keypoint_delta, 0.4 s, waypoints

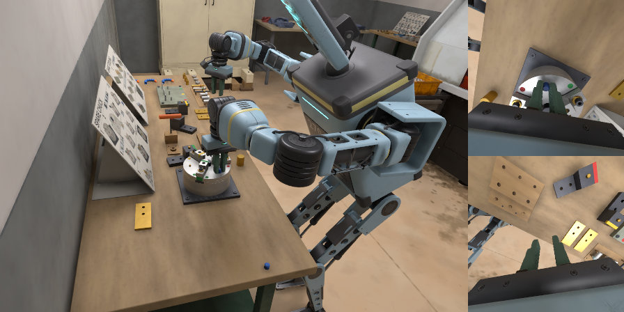R -36 479 1287, -1 100 1, -86 -1 51, 26. L -5 564 821, 0 100 0, -88 0 -48, 13. Base. Camera 661, 4 53 85, 100 -8 0

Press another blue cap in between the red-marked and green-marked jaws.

R500500500 L500498500489500494511500506
